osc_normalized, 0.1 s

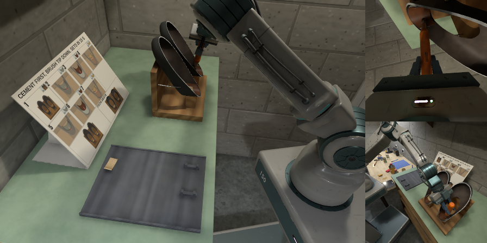R 217 -655 211, -12 -71 -70, 94 -31 16, 25. Camera 501 311 665, -17 -73 -66, -98 19 4

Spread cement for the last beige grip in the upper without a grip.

[0.008, 0.023, -0.008, 0.000, 0.000, 0.000, 1.00]
